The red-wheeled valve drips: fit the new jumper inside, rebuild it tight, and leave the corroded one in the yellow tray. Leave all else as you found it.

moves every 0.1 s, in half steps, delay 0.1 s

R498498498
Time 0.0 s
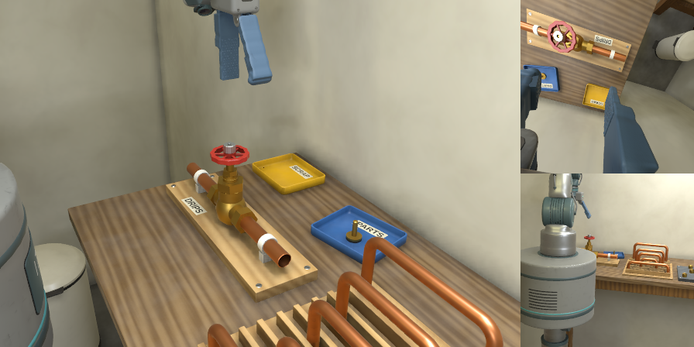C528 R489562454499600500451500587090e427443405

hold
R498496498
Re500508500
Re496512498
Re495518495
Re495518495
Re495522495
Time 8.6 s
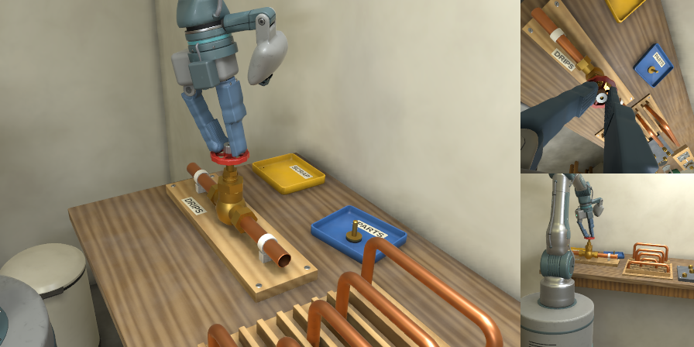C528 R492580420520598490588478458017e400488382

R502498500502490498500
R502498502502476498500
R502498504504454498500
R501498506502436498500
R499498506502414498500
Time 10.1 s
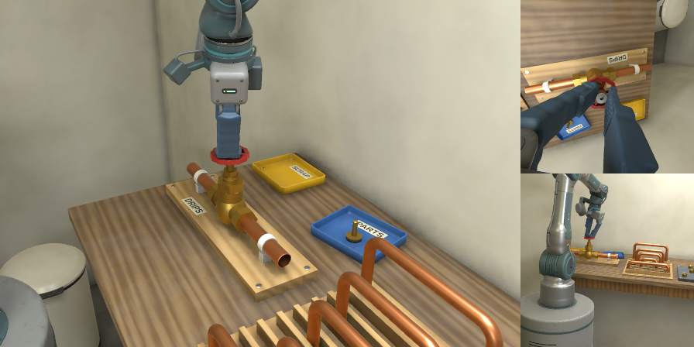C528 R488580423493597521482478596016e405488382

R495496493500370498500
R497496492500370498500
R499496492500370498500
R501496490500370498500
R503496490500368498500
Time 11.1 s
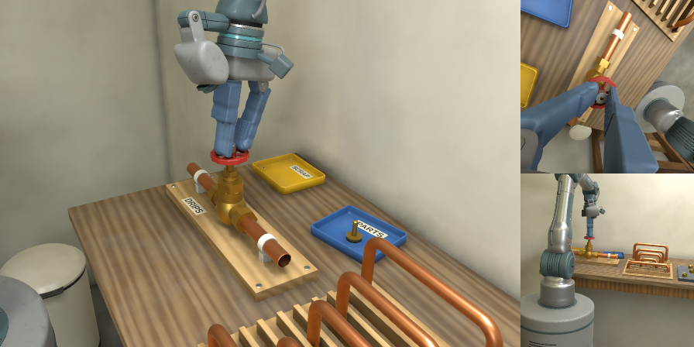C528 R488580418487597481436478426016e415491389

R510496499502370502500
R508496501500392504500
R502496502500440504500
hold
R498496500500498500500
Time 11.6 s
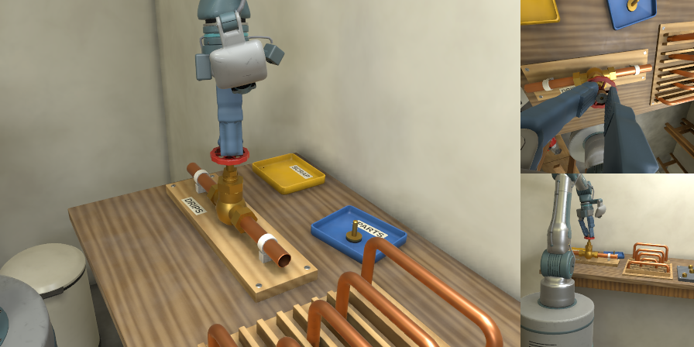C528 R490580418503598478511478403016e409490387

hold
R498496500500500500510
hold
hold
hold
R498496502500502500500
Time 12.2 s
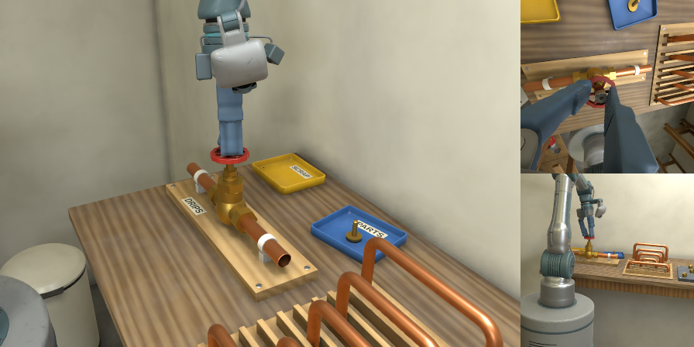C528 R490580418503598478511478403026e409489387

R494494497500518502500
R491492495500538504500
R486492496502574504500
R486496500502606502500
R487498505502624502500
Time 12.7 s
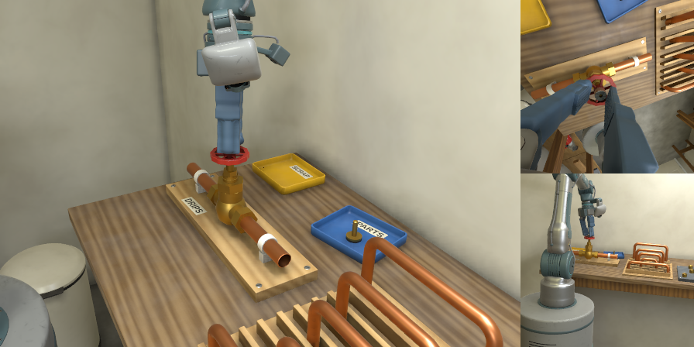C528 R489579417495598479486478403026e411490388

R487498509500628502500
R489498511500628500500
R490498513500628500500
R496498514502628500500
R500498514502628500500
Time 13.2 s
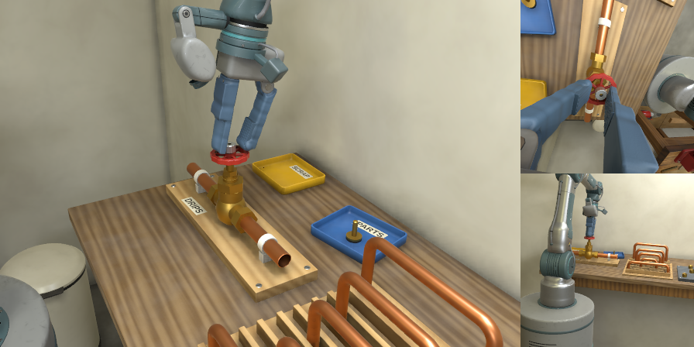C528 R487579420479598495408478468026e415491387

R503498512502628500500
R505498513502628500500
R507496511502628500500
R509498509502628500500
R511498505502628500500
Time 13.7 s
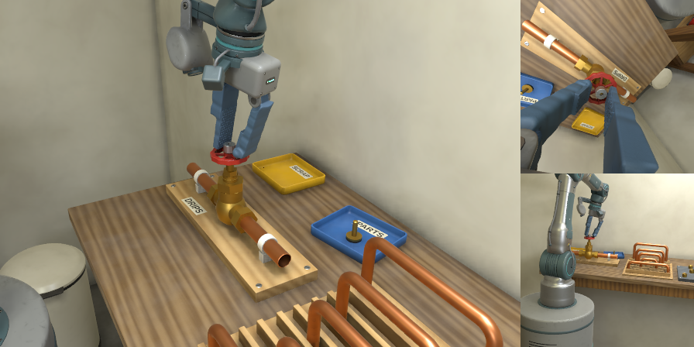C528 R488579423486597518431478569026e410489383

R514498502500628500500
R512496499500626500500
R510496497502624500500
R511496493502620498500
R509498489500618498500
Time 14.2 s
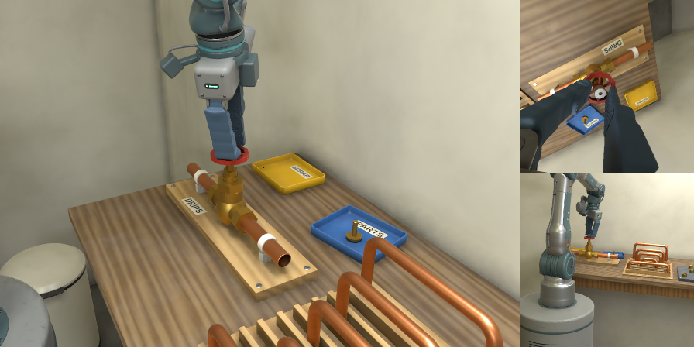C528 R491579424509597521530478593026e400488380

R507498489500618500500
R503498488502618500500
R501496488502618500500
R500496486502620498500
R497500488502612498500
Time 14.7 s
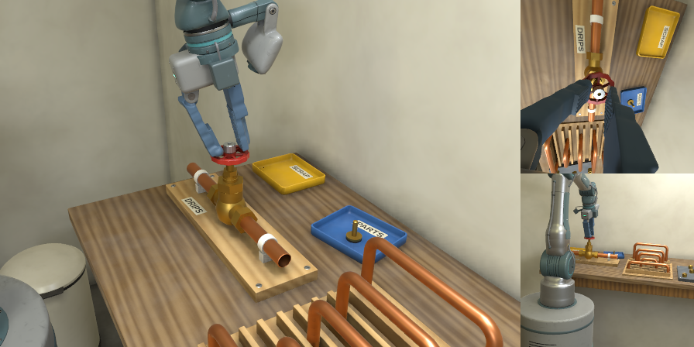C528 R493579421522598503595478522026e397487380

R493504491504588498500
R493504495504558498500
R494500497502528500500
R498498500500510500500
hold
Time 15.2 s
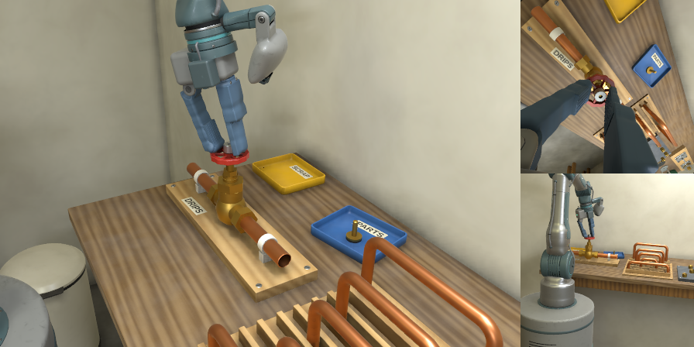C528 R493580419521597491588477459026e399488382

hold
hold
hold
R498498498500500500474
hold
hold
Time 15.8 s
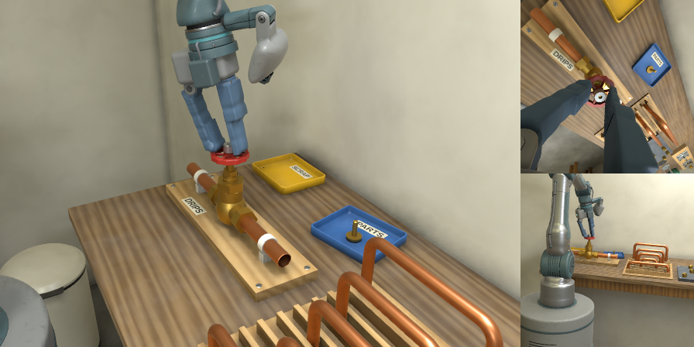C528 R493580419521597491588477458026e400488382

hold
hold
R502496498
R502496498500496500500
R502496502502464500500
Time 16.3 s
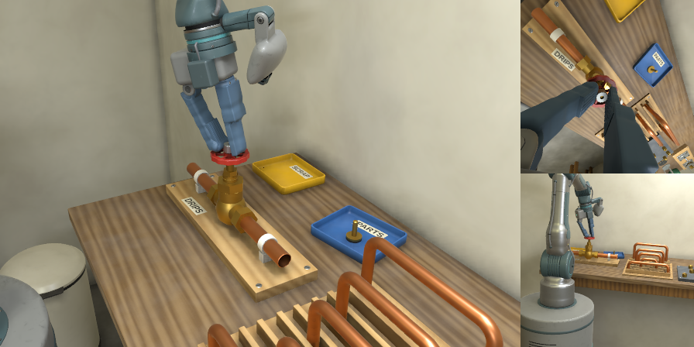C528 R492580420520597490588478458016e400488382

R503496506504420498500
R501496510504392498500
R499496510502384498500
R497496510500384498500
R495496507500384498500
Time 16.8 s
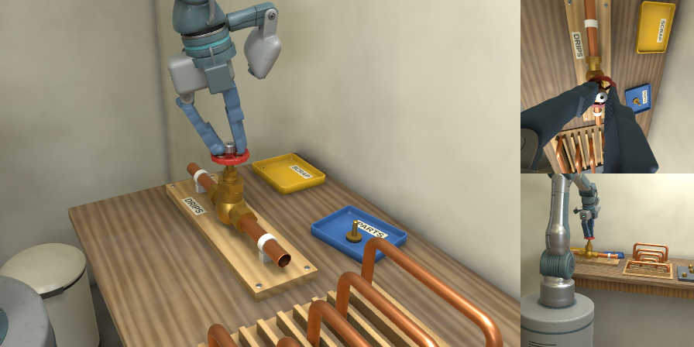C528 R492580422520598509593478528016e396487380

R493498507500384498500
R493498505498380498500
R492498503498374498500
R490498501500372498500
R490498499500372498500
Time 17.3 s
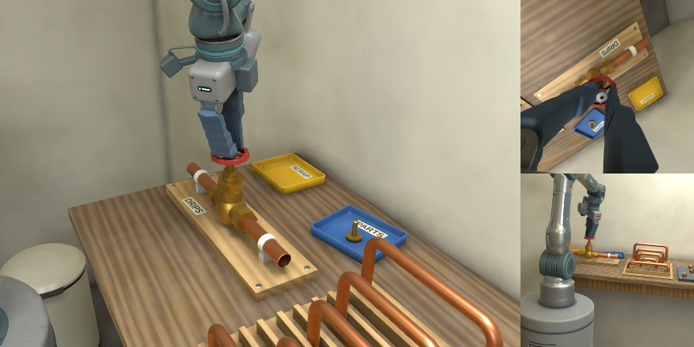C528 R490580423503597522523478595016e401488380

R490498497500372498500
R491498495500372498500
R493498491500372500500
R495498489500374500500
R497498490498374498500
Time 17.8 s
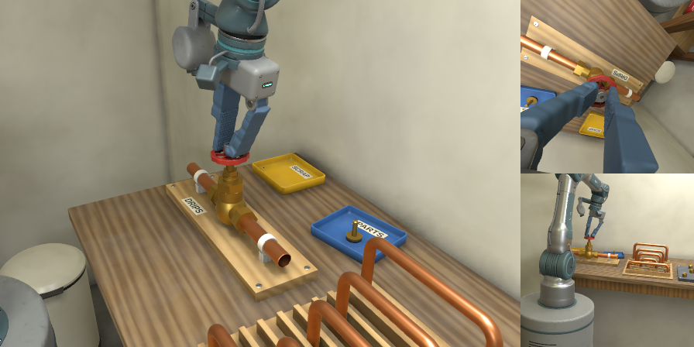C528 R487580422481597513426477563016e412490384

R499498488500372498500
R501498488500372498500
R503498488500372498500
R507498489500372498500
R509498489500372498500
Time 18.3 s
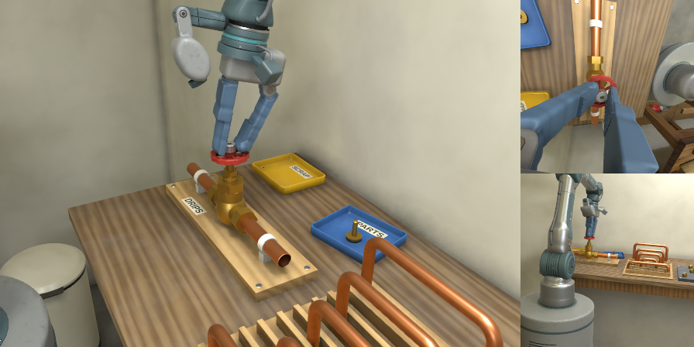C528 R487580419480597490410478463016e416491388

R511498491498372498500
R513498493498372500500
R513498495500374502500
R510498499500388504500
R506498499500430502500
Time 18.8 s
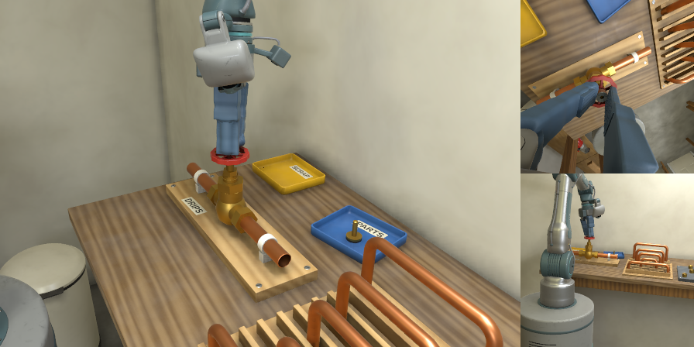C528 R490580418499598478491478403016e411490388

hold
hold
R500498498500500500510
hold
hold
hold
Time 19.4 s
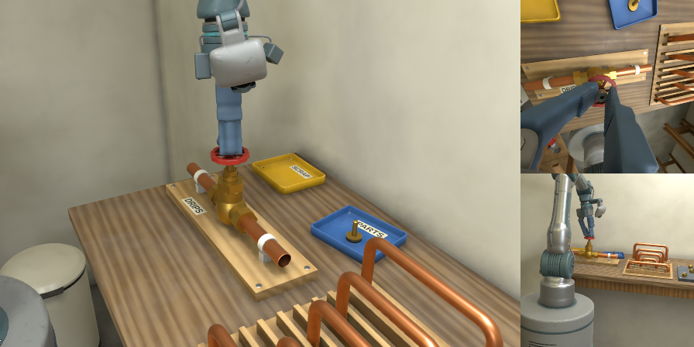C528 R490580418502598478511478403016e409489387

hold
R494494497500514502500
R493490495500534504500
R488492497502568504500
R486496500502600502500
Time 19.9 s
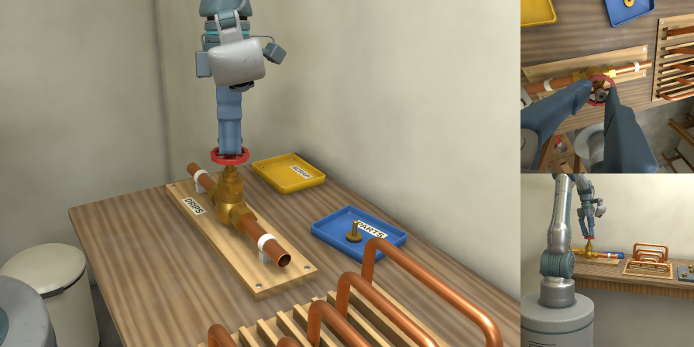C528 R490579417499597478502478403026e410490388

R485498504502622500500
R487498509500628500500
R489498511500628502500
R490498513502628502500
R496498514502628500500
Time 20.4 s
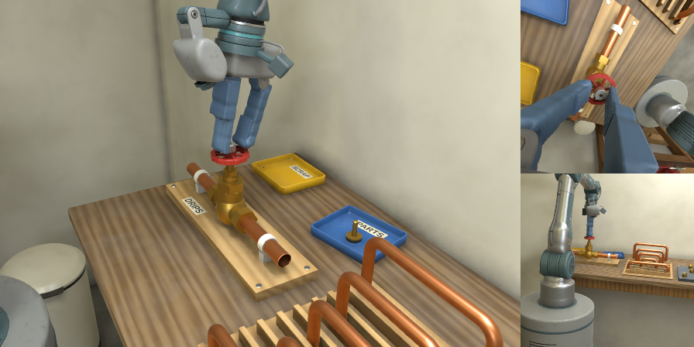C528 R487579419481598489419478445026e415491388

R498496514502628500500
R500498514502628500500
R505498513502628500500
R507498511500628500500
R511498509502628500500
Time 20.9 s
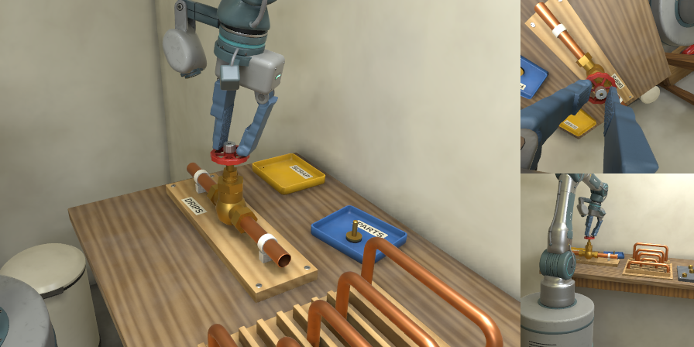C528 R487579422482597513415478549026e412490384

R511498505502628500500
R512496501502628500500
R512496499500626500500
R512496497500624500500
R511498495500620498500
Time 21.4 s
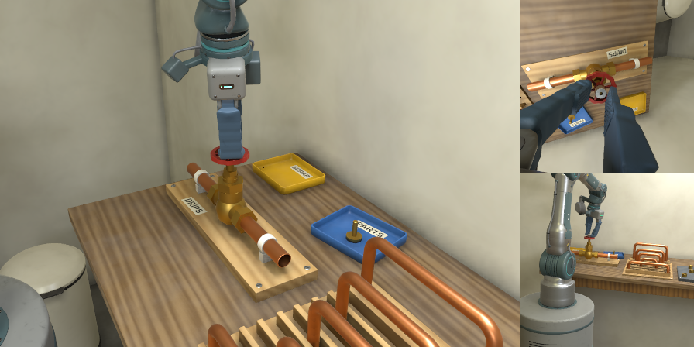C528 R491579424503597522506478597026e402488381

R509498491502618498500
R507496489502618498500
R506498487502618500500
R501498488502618500500
R499498488502618500500
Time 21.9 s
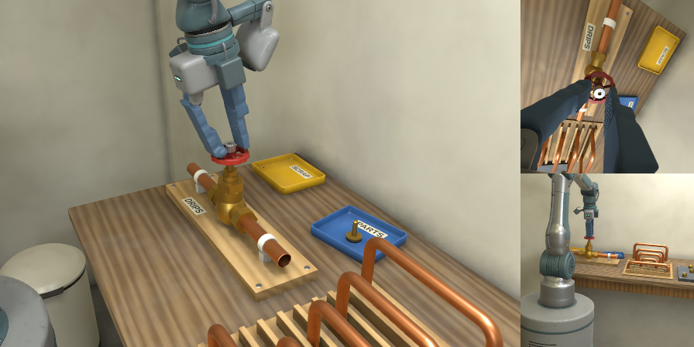C528 R493579422521597509587478544026e396487380

R497498488502614500500
R495502491504594498500
R493504495504566498500
R492502497502534498500
R496498498500512500500
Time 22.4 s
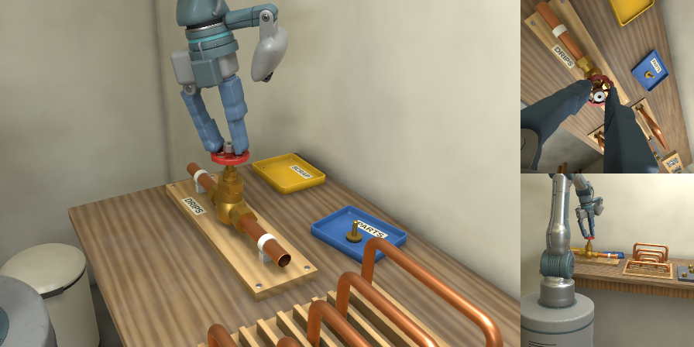C528 R493580419521597492590478463026e399488382

R498498498
hold
R498498500500500500474
R498498500
hold
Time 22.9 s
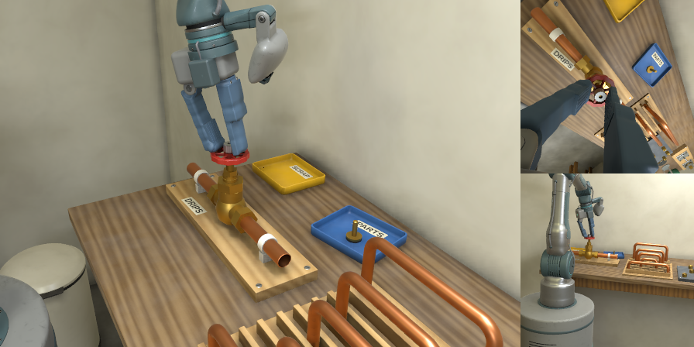C528 R493580419520597491588478458026e399488382

hold
hold
R502496500502472498500
R503496506504428498500
R501496508504396498500
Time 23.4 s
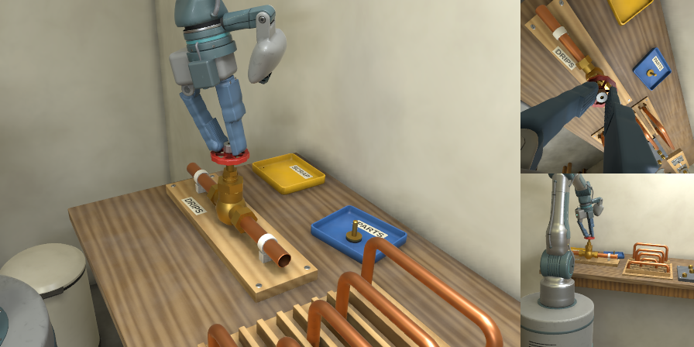C528 R492580420521598494592478469016e399488382

R501496510502386498500
R499496510500384498500
R497496508498384498500
R495496507498384498500
R493496505498380498500
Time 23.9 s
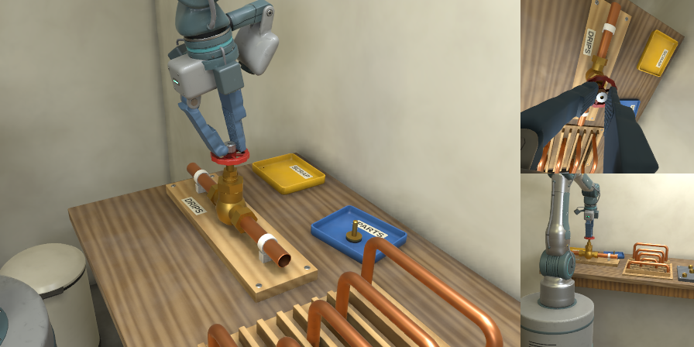C528 R492580422516597516578478559016e397487379

R492498503500374498500
R490498501500372498500
R490498499500372498500
R490498497500372498500
R491498495500372498500
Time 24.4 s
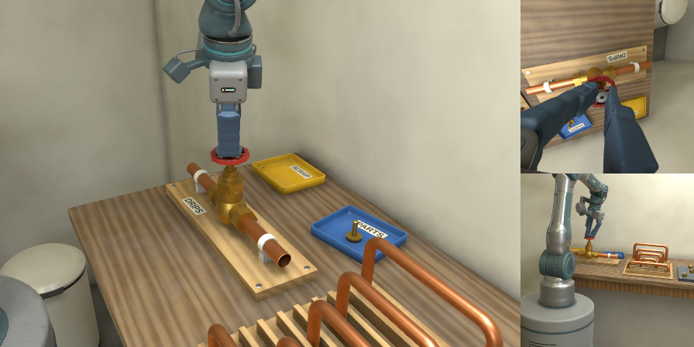C528 R489580423494597522485477596016e405488381

R493498491498372498500
R495498489498372498500
R495498489500372500500
R499498488500372500500
R501498488500372500500
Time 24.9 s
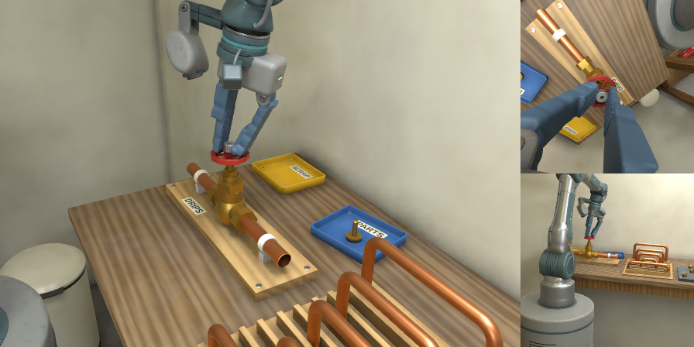C528 R487580421478597505407477530016e415491386

R504498486500372498500
R507498489500372498500
R509496489500372498500
R511496491498372498500
R513496493500374498500
